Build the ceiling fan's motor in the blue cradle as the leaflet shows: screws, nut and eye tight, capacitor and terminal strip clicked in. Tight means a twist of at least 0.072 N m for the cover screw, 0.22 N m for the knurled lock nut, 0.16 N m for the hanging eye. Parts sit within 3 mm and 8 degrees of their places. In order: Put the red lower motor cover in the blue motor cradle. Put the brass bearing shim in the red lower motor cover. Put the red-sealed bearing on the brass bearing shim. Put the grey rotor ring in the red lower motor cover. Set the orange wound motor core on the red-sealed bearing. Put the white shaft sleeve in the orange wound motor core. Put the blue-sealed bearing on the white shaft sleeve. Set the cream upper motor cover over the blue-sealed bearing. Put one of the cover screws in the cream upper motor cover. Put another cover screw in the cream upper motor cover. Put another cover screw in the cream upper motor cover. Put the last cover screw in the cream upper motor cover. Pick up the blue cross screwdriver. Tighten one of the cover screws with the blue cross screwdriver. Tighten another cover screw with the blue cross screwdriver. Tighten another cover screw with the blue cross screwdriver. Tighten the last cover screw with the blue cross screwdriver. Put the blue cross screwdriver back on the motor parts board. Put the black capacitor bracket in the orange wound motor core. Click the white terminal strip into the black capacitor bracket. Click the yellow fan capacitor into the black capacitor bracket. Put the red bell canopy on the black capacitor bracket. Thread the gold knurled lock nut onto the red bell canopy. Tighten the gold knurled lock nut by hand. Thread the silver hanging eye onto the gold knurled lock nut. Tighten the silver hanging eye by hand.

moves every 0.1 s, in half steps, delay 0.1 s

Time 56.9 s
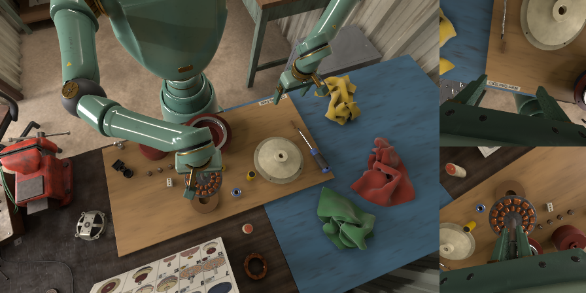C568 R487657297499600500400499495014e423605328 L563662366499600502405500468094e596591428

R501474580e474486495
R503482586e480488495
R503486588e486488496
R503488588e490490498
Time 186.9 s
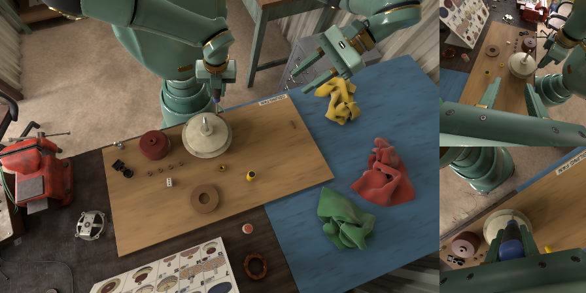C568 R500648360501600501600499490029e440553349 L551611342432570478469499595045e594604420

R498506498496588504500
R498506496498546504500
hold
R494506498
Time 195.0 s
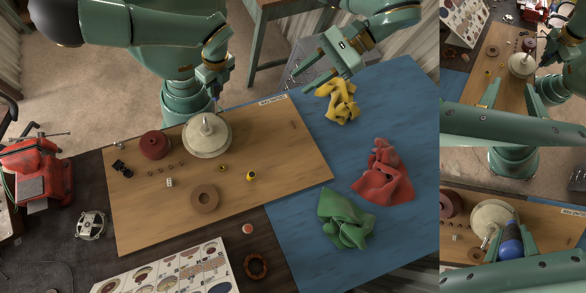C568 R499646361500600500567500575029e436564339 L551611342432570478469499595045e594603420

R496498500502384500500
R496498500500384500500
R498500500500384500500
R502500500500384502500
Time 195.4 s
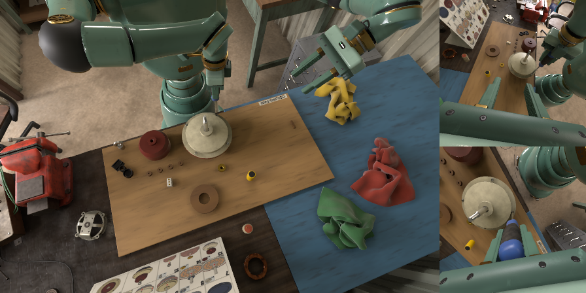C568 R498646360500600500476500597029e433577333 L551611342432570478469499595045e594604420

R502498500500384502500
R498498500500382500500
R500498498502382500500
R500500500500382500500
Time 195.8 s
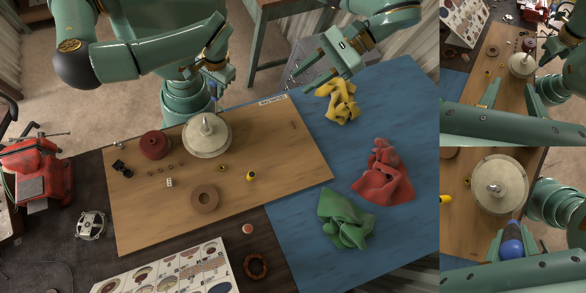C568 R499646360500600500417500555029e433585332 L551611342432570478469499595045e594604420

R502500500500384500500
R500500500500384500500e504552500
R504498500500382502500
R502498500500382500500
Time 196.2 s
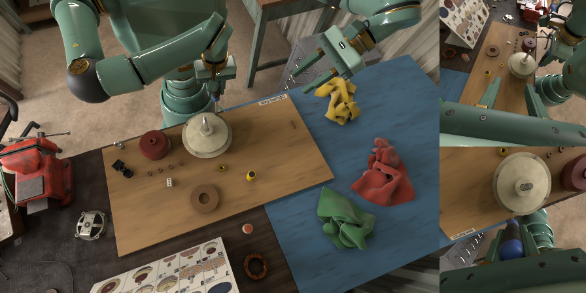C568 R499647360500600500404500473029e433595331 L551611342432570478469499595045e594604420

R502500500500404500500
R500504500500444500500
R500504500500476500500
R500500502500492500500
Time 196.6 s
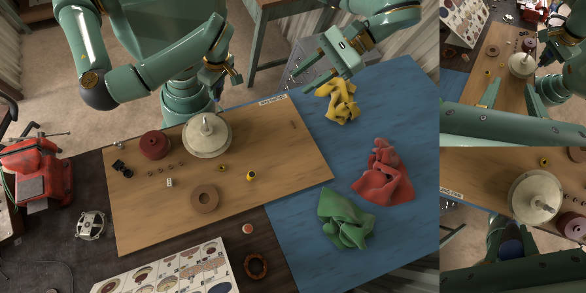C568 R499647359500600500441500419029e434603332 L551611342432570478469499595045e594604420

hold
hold
R498500500
R498502500
R498508500
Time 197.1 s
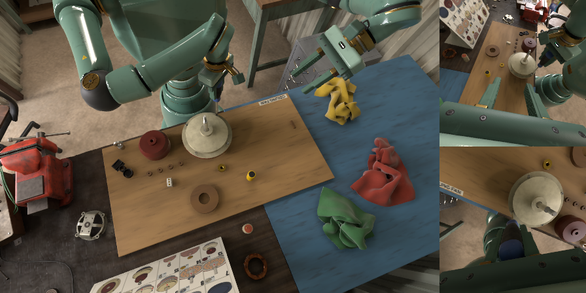C568 R499647359500600500444500417029e434603332 L551611342432570478469499595045e594604420

R500514500
R500516502
R500518500500524500500
R496516502500568498500
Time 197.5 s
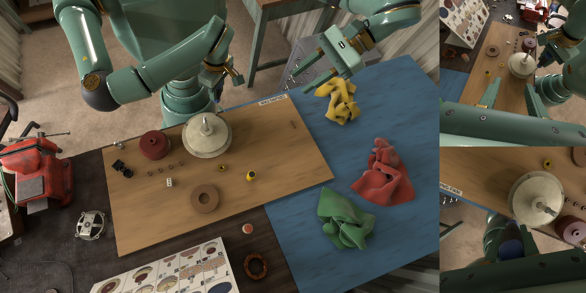C568 R499648359500600500444500417029e434604332 L551611342432570478469499595045e594603420

R496514502500600498500
R498512502500610500500
R496510502500612500500
R496510502500612500500
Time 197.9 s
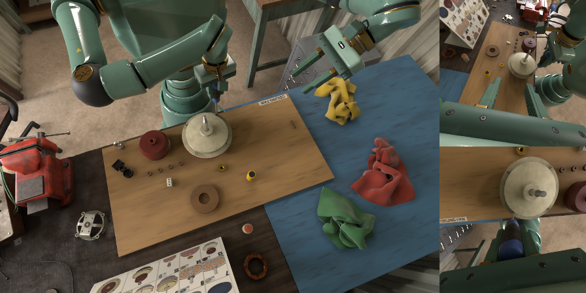C568 R499648360500600500403500474029e433594331 L551611342432570478469499595045e594604420

R496510502500614500500
R498510500500614502500
R498510500500612502500
R498510500500614502500
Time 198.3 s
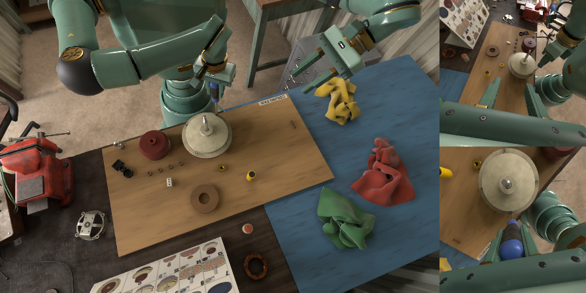C568 R499648360501600500410501543029e433586331 L551611342432570478469499595045e594604420

R498510502498614502500
R498510502498612502500
R496510502498612502500
R496510502498614502500
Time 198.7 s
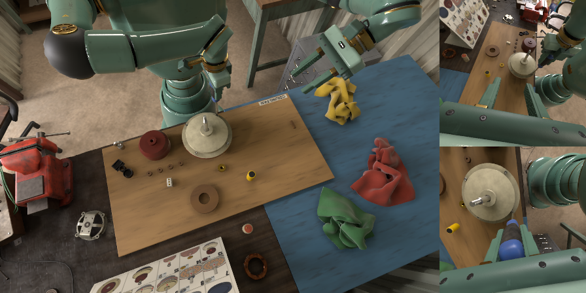C568 R499648360501600500470500595029e434576334 L551611342432570478469499595045e594604420

R496510502498614502500
R498510498500612504500
R498510498500602504500
R498510500498588504500
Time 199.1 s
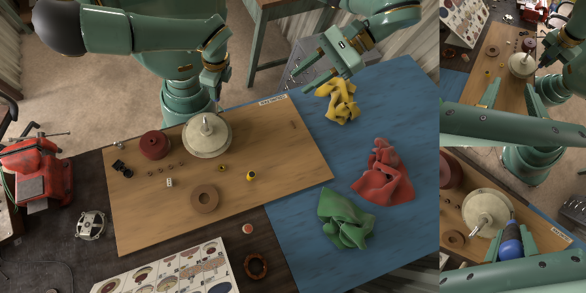C568 R499648361502600500548499588029e435565338 L551611343432570478469499595045e594604420

R496510500498576504500
R496510500498572504500
R496510498500572504500
R496510498500570504500
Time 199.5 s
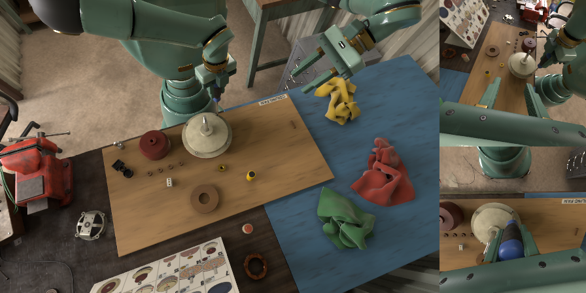C568 R500648361501600500591499541029e438557344 L551611342432570478469499595045e594604420

R496508500498570504500
R498504498498570502500
R496504498498570502500
R496506498498572502500
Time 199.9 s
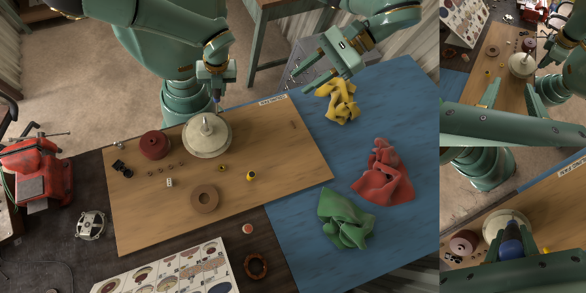C568 R500649360501600501600499499029e440554348 L551611342432570478469499595045e594604420

R496506500496562502500
R500500500500480500500
hold
hold
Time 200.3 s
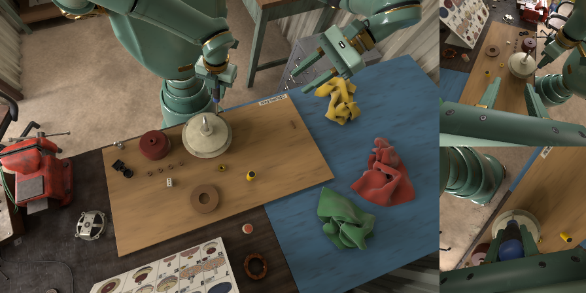C568 R500649361501600501596499473029e441551351 L551611343432570478469499595045e594604420

hold
hold
R500500500500506500500
R500502500500526500500
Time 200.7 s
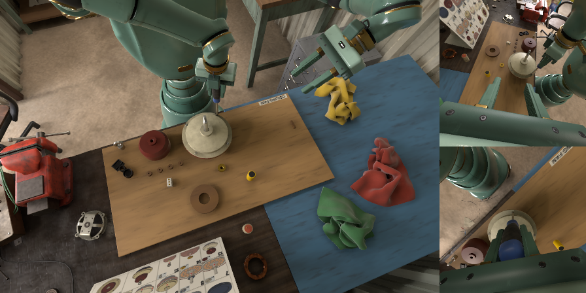C568 R500649360501600501598499482029e441552349 L551611342432570478469499595045e594603420

R500504498500542500500
R498506502498550500500
R498506500498544500500
R498506498500526500500
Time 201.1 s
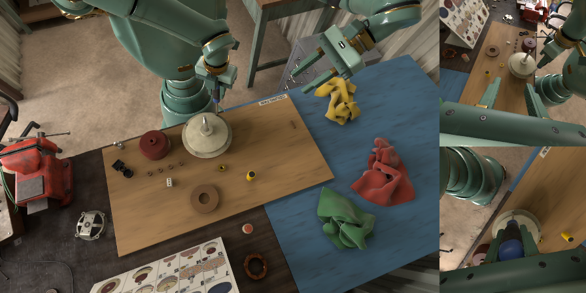C568 R500649360501600501591500458029e442550352 L551611342432570478469499595045e594603420

R498506498500510500500
hold
hold
R500506502498482502500e497518482
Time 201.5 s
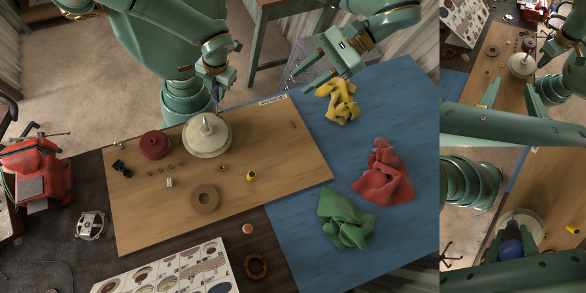C568 R500649360502600502586499449029e442549353 L551611342432570478469499595045e594604420

R502504502498464502500
R498492500500470500500
R496478498
R494462498500494500500
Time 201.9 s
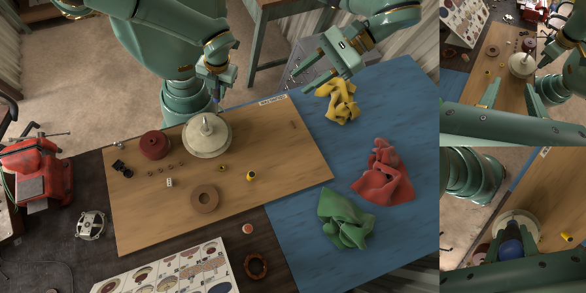C568 R500648360501600501593500464029e441552350 L551611342432570478469499595045e594604420

R490454498500486500500
R488466498500450500500
R486482496502412500500
R484494495502392500500
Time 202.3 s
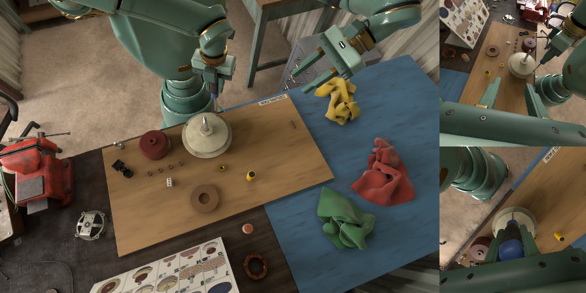C568 R498640360501600501598499480029e435550348 L551611342432570478469499595045e594603420

R484496495502388500500
R482498495502390500500
R480498495502390500500
R480500493502388500500
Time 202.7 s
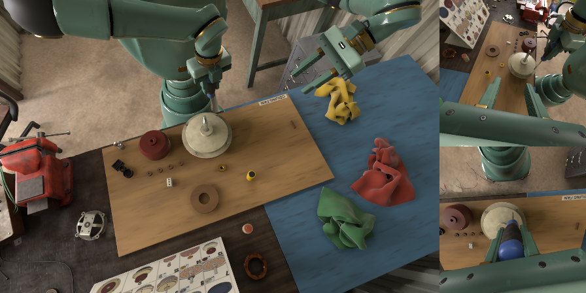C568 R495640358501600502583498556029e429559339 L551611342432570478469499595045e594604420

R480500495500388500500
R480500497500390500500
R480500493502390500500
R478500493502388500500
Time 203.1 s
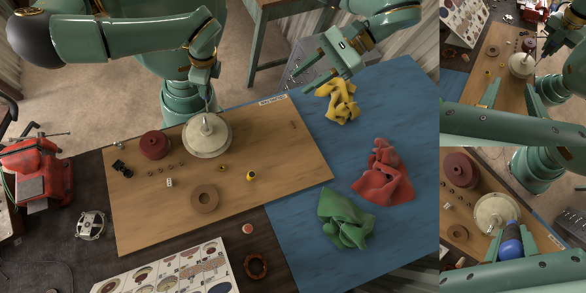C568 R490640357499600502506498600029e423572331 L551611342432570478469499595045e594603420

R478500495500388500500
R480500495500390500500
R480500495502388500500
R478500493502388500500
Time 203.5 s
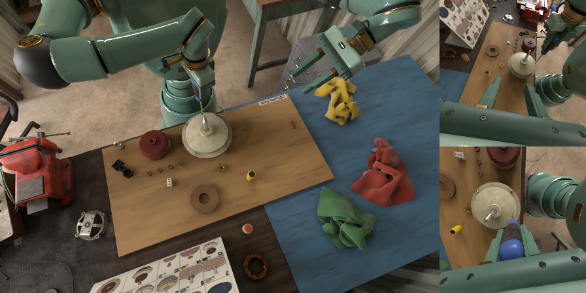C568 R486640355498600502439498580029e420580329 L551611342432570478469499595045e594604420

R478500495500388500500
R480500497500388500500
R480500493502390500500
R480500493502390500500
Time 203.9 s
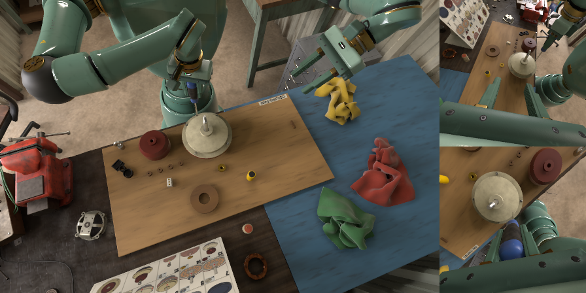C568 R481640354498600500400498510029e416589327 L551611342432570478469499595045e594604420

R480500493502388500500
R480500495500388500500
R480500495500388500500e486552500
R480502493502390500500e484544501
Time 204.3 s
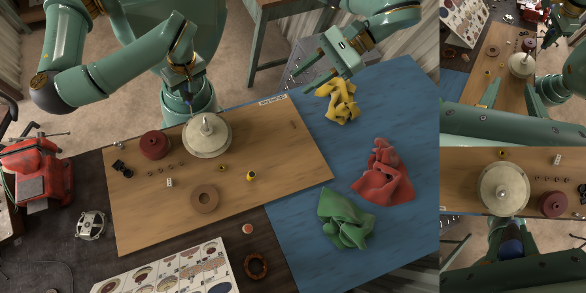C568 R477640352498600500425498434029e413599326 L551611342432570478469499595045e594604420

R480504495502390500500e480524501
R482504495502390500500e480512501
R486506498500398500500e478508499
R486520500500448500500e482512501
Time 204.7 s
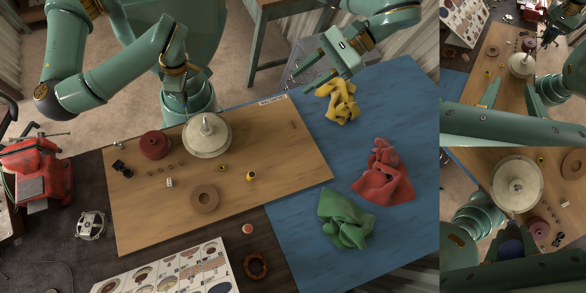C568 R473641351499600500505500400029e408606326 L551611342432570478469499595045e594604420

R488528496502502500500
R492520496502518500500
hold
hold
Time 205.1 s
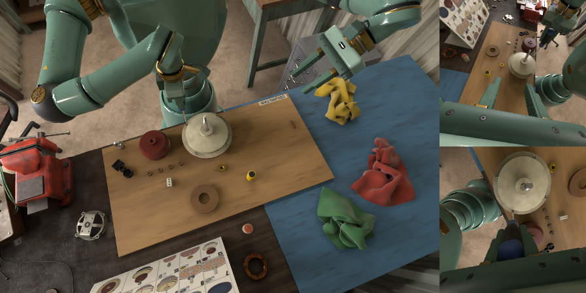C568 R471646350499600500512500401029e405608327 L551611342432570478469499595045e594604420

hold
R500500500
R500504500
R502508502500494500500
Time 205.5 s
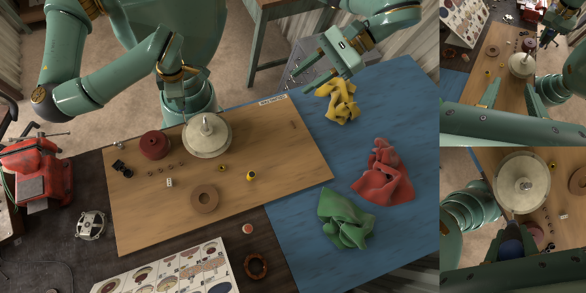C568 R471646350499600500512500401029e405608327 L551611342432570478469499595045e594604420

R502508504500460500500
R502508504500432500500
R500510502500446500500
R500512500500486500500
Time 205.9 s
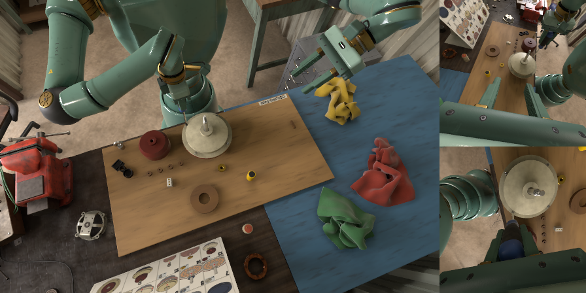C568 R471648351499600500542501409029e406612327 L551611342432570478469499595045e594604420

R500510500500542500500
R500510498500588500500
R498510498500610498500
R498508498500614500500
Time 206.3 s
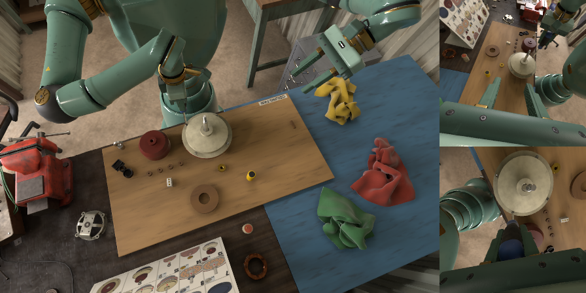C568 R471648350499600500506500400029e406610327 L551611342432570478469499595045e594603420

R496508500500614500500
R496506500500614500500
R498506500500616502500
R498506502500616502500
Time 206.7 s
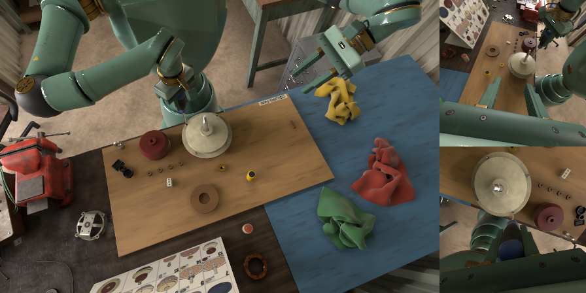C568 R471648350500600500432500427029e403600326 L551611342432570478469499595045e594604420

R498506502500616502500
R496508502500614500500
R496508502500614500500
R496508504500614500500
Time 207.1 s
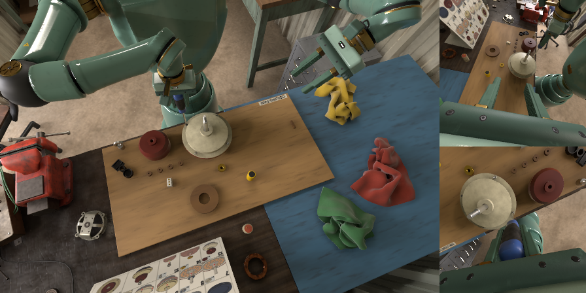C568 R471648350500600499400500500029e403590326 L551611342432570478469499595045e594604420

R496508500502616500500
R496506502502616500500
R496508504500616500500
R496508504500614500500
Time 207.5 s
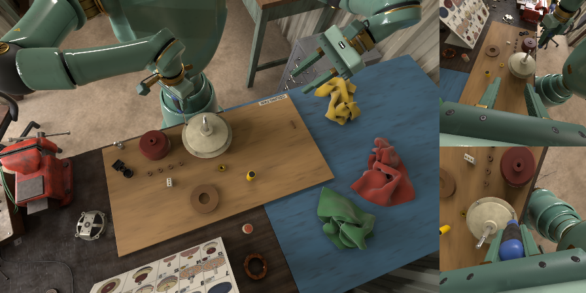C568 R470648350500600499440500580029e404578328 L551611342432570478469499595045e594604420

R496506504500614500500
R498506504500614500500
R498508504500614500500
R498508504500616500500
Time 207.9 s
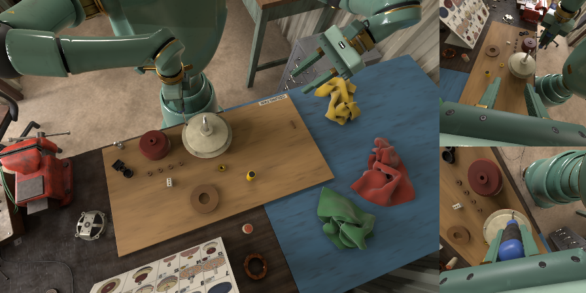C568 R470648351500600499507501600029e405571330 L551611342432570478469499595045e594604420

R498506502500614500500
R498506502500614500500
R500506500500616502500
R500506500500616502500
